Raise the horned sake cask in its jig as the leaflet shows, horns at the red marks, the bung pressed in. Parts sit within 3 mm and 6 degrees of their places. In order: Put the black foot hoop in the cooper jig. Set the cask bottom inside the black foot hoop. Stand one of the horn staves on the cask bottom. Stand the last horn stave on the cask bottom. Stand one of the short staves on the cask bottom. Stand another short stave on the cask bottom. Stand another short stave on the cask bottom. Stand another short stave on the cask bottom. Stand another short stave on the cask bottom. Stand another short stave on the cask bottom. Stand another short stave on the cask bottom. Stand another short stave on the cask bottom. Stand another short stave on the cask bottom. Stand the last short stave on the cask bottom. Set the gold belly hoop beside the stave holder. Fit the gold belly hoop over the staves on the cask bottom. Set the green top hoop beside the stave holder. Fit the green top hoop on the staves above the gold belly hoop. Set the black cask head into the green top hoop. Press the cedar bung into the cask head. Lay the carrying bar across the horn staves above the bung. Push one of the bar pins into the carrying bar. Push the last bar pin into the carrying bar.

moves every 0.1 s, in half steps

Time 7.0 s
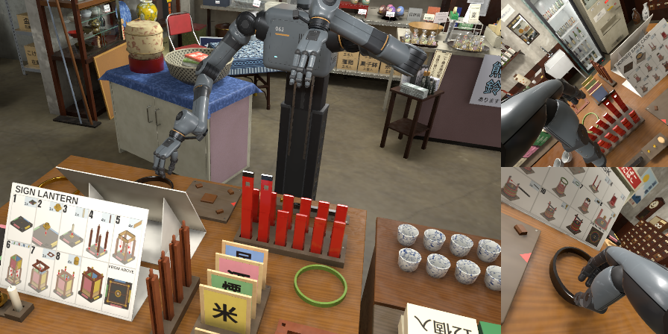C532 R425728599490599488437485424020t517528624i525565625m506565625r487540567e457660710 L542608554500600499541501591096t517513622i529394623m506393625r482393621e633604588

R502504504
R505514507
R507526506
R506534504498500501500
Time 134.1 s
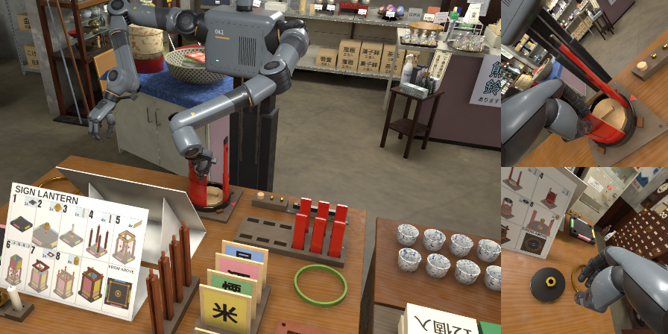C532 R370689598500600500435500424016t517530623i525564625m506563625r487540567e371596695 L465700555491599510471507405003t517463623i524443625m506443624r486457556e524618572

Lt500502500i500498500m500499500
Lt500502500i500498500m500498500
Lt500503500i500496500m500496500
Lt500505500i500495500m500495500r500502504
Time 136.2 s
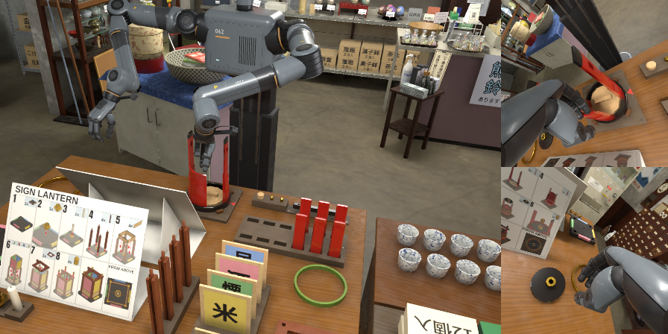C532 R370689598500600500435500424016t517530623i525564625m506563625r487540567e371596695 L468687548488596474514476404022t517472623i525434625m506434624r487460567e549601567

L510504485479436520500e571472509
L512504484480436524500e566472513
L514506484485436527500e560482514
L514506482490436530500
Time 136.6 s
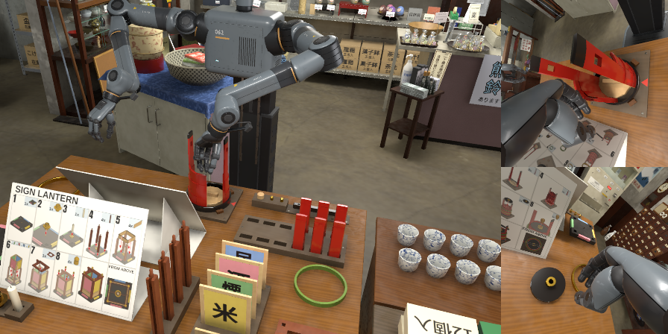C532 R370689598500600500435500424016t517530623i525564625m506563625r487540567e371596695 L471687544490589456561470427022t517472623i525434625m506434624r487460567e563596570

L516506481495438533500
Re500500500 L516508483497440534500e576562529
L518508483499442535500e584600541
L523508477504440538500
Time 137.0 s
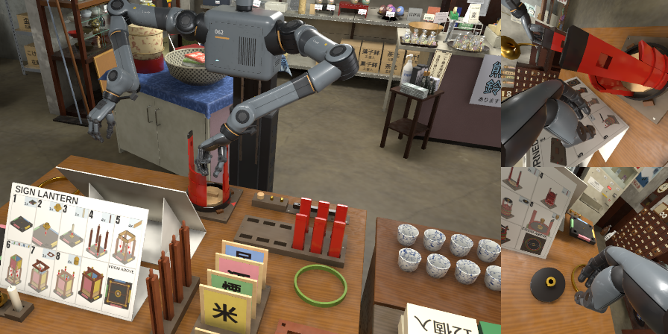C532 R370689598500600500435500424016t517530623i525564625m506563625r487540567e371596695 L473688541490586450592489462022t517472623i525434625m506434624r487460567e578607575

L527506472507440540500
L533508470511442539500
L535508469515442539500
L537508469519442538500
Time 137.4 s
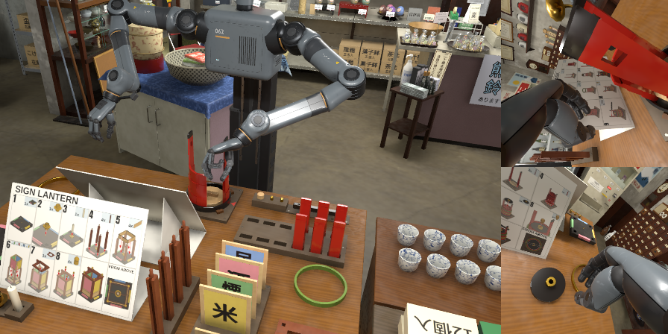C532 R370689598500600500435500424016t517530623i525564625m506563625r487540567e371596695 L479689535486587454598519505022t517472623i525434625m506434624r487460567e590627589

L542510465523442537500
L548508464526442534500
L556510462529442531500
L560510461531444531500
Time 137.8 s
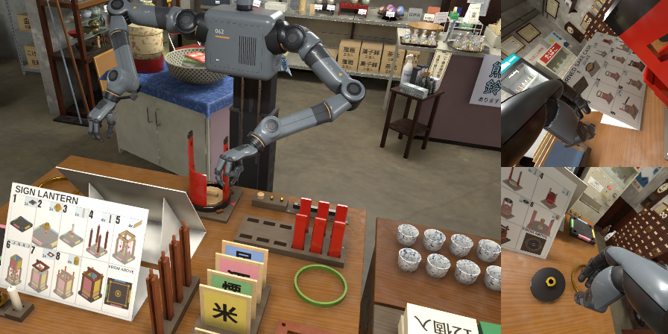C532 R370689598500600500435500424016t517530623i525564625m506563625r487540567e371596695 L488690529479591465579537549022t517472623i525434625m506434624r487460567e594643603

L567508458535444528500
L577506456537442523500
L590506452538444518500
L602504449539446514500
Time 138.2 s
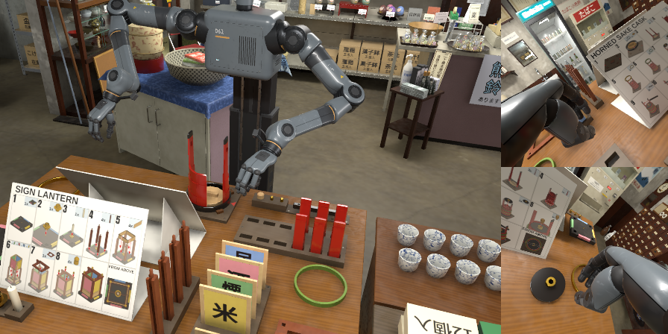C532 R370689598500600500435500424016t517530623i525564625m506563625r487540567e371596695 L504691520473594481544530584022t517472623i525434625m506434624r487460567e596646610

L614500447535462507500
L620498448529480500500
L623494449520494498500e538410473
L620494452513500496500
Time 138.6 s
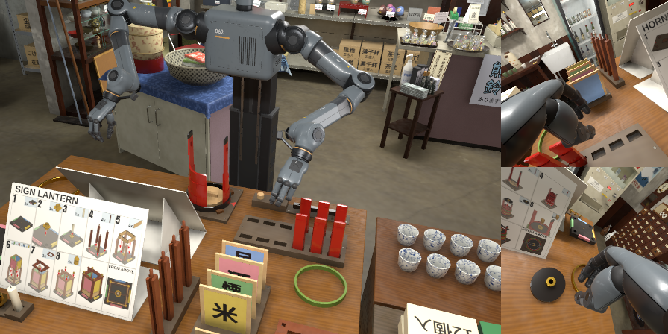C532 R370689598500600500435500424016t517530623i525564625m506563625r487540567e371596695 L529691509472596497527511596022t517472623i525434625m506434624r487460567e603632606

L599502462508500498500
L572512476
L539522489
L513522496
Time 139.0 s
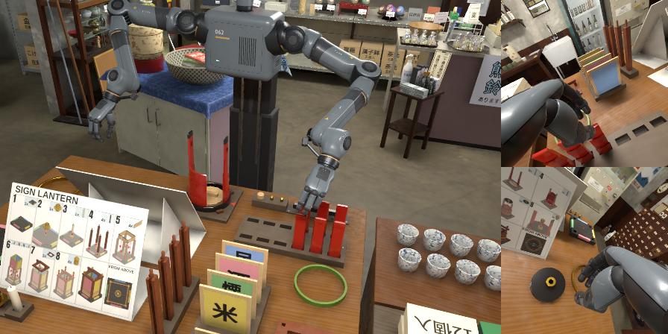C532 R370689598500600500435500424016t517530623i525564625m506563625r487540567e371596695 L546693503473596500527507596022t517472623i525434625m506434624r487460567e605625604

L500516500
hold
hold
L500500500
hold
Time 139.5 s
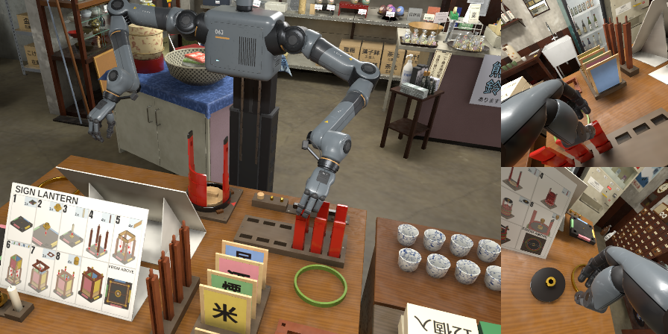C532 R370689598500600500435500424016t517530623i525564625m506563625r487540567e371596695 L546695503473596500527507596022t517472623i525434625m506434624r487460567e604626604

L500504500
L500510500
L501520502
L501526502500502500500
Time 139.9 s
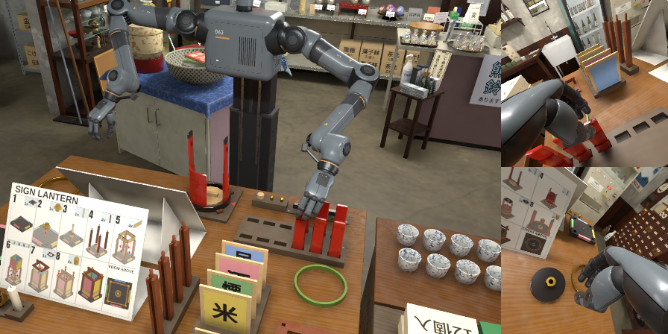C532 R370689598500600500435500424016t517530623i525564625m506563625r487540567e371596695 L546698503473596500527507596022t517472623i525434625m506434624r487460567e604628604

L501524502
L500514500
L500508500
hold
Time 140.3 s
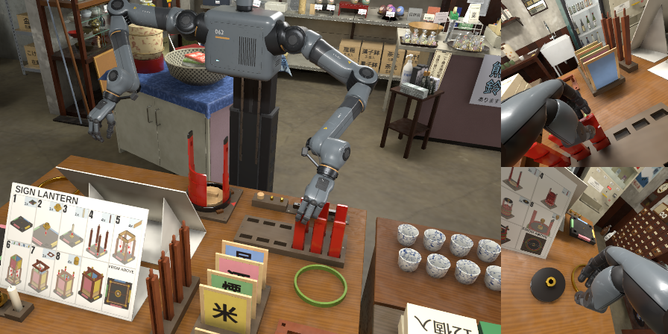C532 R370689598500600500435500424016t517530623i525564625m506563625r487540567e371596695 L546701503473596501528507596022t517472623i525434625m506434624r487460567e603630604

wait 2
Lt500496500i499506500m500504500
hold
Lt500496500i499506499m500505500
Lt500496500i499506499m500505500
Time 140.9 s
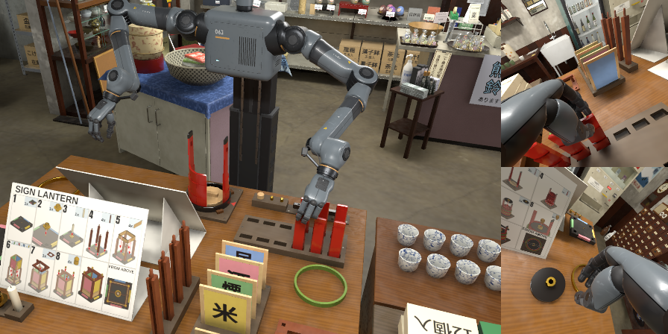C532 R370689598500600500435500424016t517530623i525564625m506563625r487540567e371596695 L546701503473596501528507596013t517469623i525440625m506438624r487460567e603630604

Li499505500m500505500
Lt499497500m500505500
Lt499497500i500504500m500505500
Lt500498500i500505500m500505500
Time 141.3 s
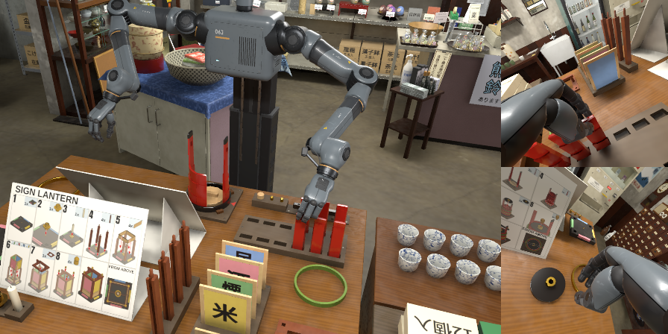C532 R370689598500600500435500424016t517530623i525564625m506563625r487540567e371596695 L546701503473596501528507596006t517466624i524444625m506443625r487460567e603630604

Lt501496499i500503499m500502499
Lt502484494i499508496m500506496r500500498
Lt503473488i499512494m500510493r500500497
Lt504470486i499514493m500512493
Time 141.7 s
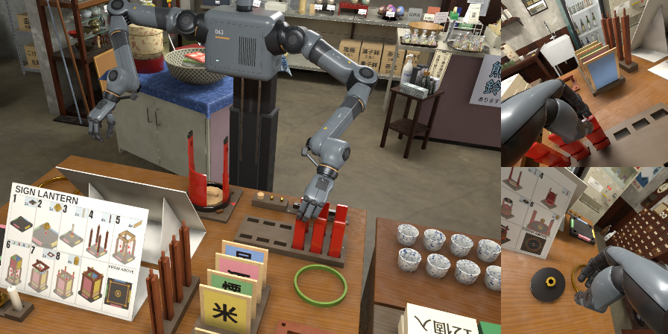C532 R370689598500600500435500424016t517530623i525564625m506563625r487540567e371596695 L546701503473596501528507596002t517464623i524445624m506445624r487460565e603630604

Li499515493m500513493r500500497
Lt504472487i499516493r500500497
hold
Lr500500497
hold
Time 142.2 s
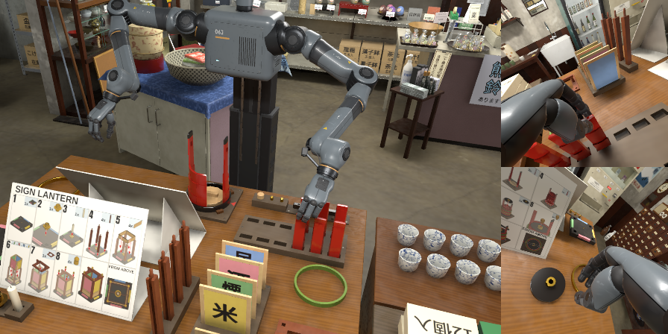C532 R370689598500600500435500424016t517530623i525564625m506563625r487540567e371596695 L546701503473596500528508596002t517463623i524445624m506445624r487460560e603630604

hold
L501492502r500499498
L501484502
L498472501
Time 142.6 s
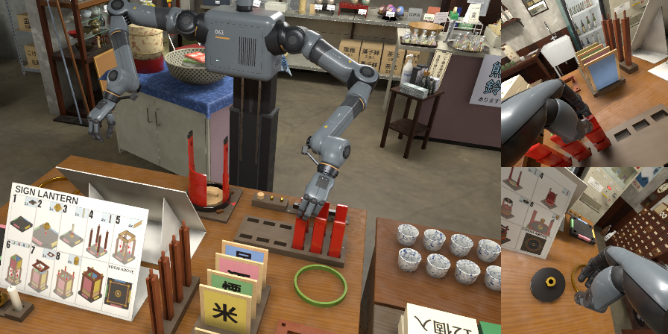C532 R370689598500600500435500424016t517530623i525564625m506563625r487540567e371596695 L546699503473596500528508596002t517463623i524445624m506445624r487459558e603629604

L494460502502502499500r500499498
L481448507502516499500
L468442511502532499500
L451446518502550499500
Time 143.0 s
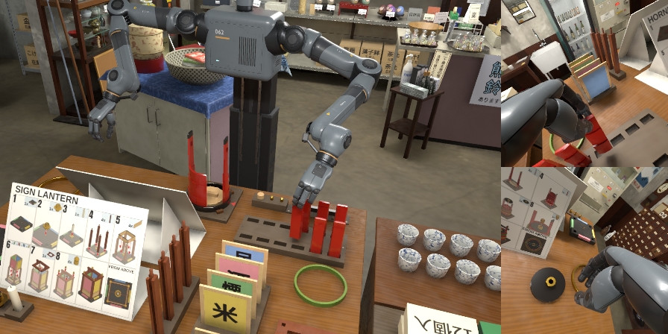C532 R370689598500600500435500424016t517530623i525564625m506563625r487540567e371596695 L541688506474596505543506590002t517463623i524445625m506445624r487458556e605622603

L436450524504562499500
L428458532504568499500
L425468537504570499500
L424478542504570501500
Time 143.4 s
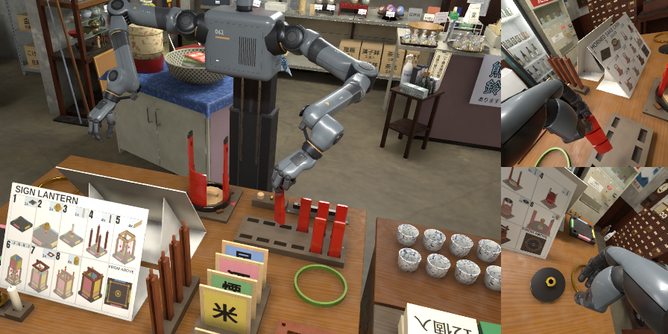C532 R370689598500600500435500424016t517530623i525564625m506563625r487540567e371596695 L526680513482597519581504558002t517463623i524445625m506445624r487458556e599623596

L423482544506570500500
L420488547504570501500
L417492552504570501500
L414498557504568501500e432514457
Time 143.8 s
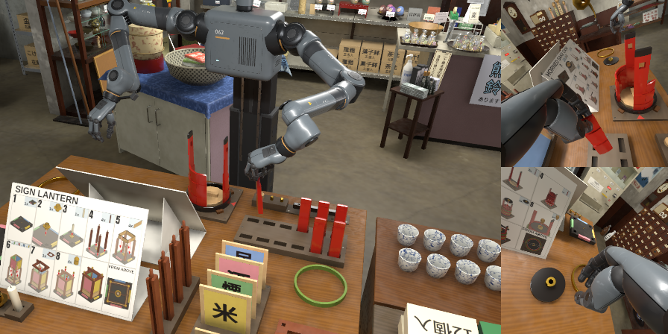C532 R370689598500600500435500424016t517530623i525564625m506563625r487540567e371596695 L509678524494596528599503510002t517463622i524445625m506445624r487458556e587628586

L411500562503568503500e429512460
L411506568501568504500e426516467
L410512573500566506500e424518471
L416520577500566506500
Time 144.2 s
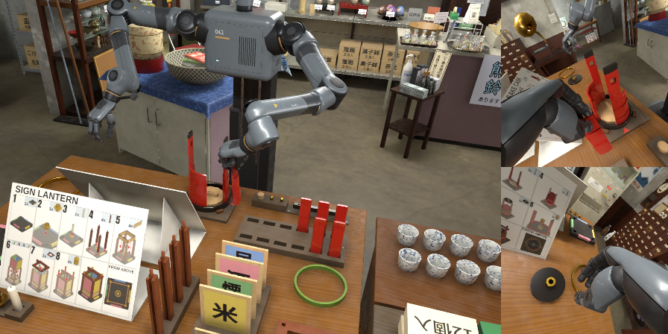C532 R370689598500600500435500424016t517530623i525564625m506563625r487540567e371596695 L490680540506596528592506461002t517463622i524445625m506445624r487458556e571631578

L424528577500564506500
L443538570497556505500
L464542556499544502500
L482534532501526502500
